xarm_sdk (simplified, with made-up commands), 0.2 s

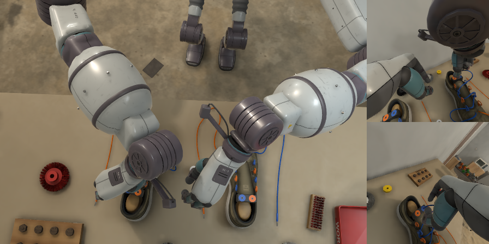R 940 -167 155, -2 3 -100, 41 -91 -3, 9, tips 24 37 133, 26 79 135, 9 54 92. L 916 -3 205, 9 -38 -92, -99 9 -14, 3, tips 22 -41 153, 24 -75 155, 9 -55 93. Base. Camera 980 5 1023, -27 -6 -96, -16 99 -1
right.set_servo_cartesian([939.9, -166.8, 154.7, -178.2, 0.5, 24.4])
right.set_gripper_position(68)
right.move_thumb(24.1, 36.9, 133.3)
right.move_index(26.3, 79.5, 135.3)
right.move_middle(8.6, 54.1, 91.9)
left.set_servo_cartesian([916.0, -2.5, 204.5, -171.6, -21.6, -98.4])
left.set_gripper_position(24)
left.move_thumb(21.6, -40.9, 153.1)
left.move_index(23.8, -74.8, 154.8)
left.move_middle(8.8, -54.6, 92.7)
base.move(0.0, 0.0, 0.0)

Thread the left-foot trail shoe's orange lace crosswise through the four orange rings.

right.set_servo_cartesian([939.9, -166.8, 157.3, -178.2, 0.5, 24.4])
right.set_gripper_position(60)
right.move_thumb(24.2, 37.8, 133.3)
right.move_index(26.3, 78.8, 135.3)
right.move_middle(8.6, 54.4, 93.2)
left.move_thumb(21.9, -40.6, 153.4)
left.move_index(23.6, -74.7, 154.8)
left.move_middle(8.8, -54.6, 92.8)
